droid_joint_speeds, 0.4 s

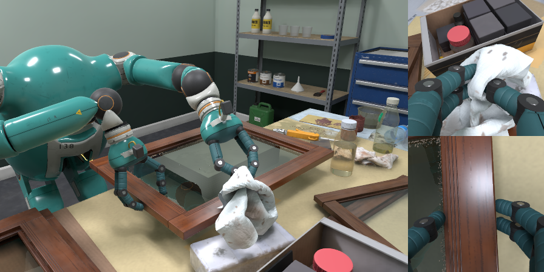R joints 98 46 -53 96 62 -88 160, 621 -64 880, 41 11 -90, -5 -99 -15, 54, tips 0 -43 145, 12 27 146, -12 28 147. L joints 115 33 -62 51 -127 53 -68, 833 29 989, 78 -19 -59, -37 -91 -20, 0, tips 0 9 146, 12 -3 148, -12 -4 146. Torso joints 373. Camera 1195 -446 1304, -66 65 -37, 70 71 0

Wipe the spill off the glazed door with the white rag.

[0.00, 0.00, 0.00, 0.00, 0.00, 0.00, 0.00, 0.69, 0.000, 0.000, 0.000, 0.000, 0.000, 0.000, 0.000, 0.000, 0.000, -0.01, -0.09, 0.00, -0.19, 0.04, -0.18, -0.19, 1.00, 0.000, 0.019, 0.015, 0.000, -0.015, 0.010, 0.000, -0.017, 0.010, 0.000]
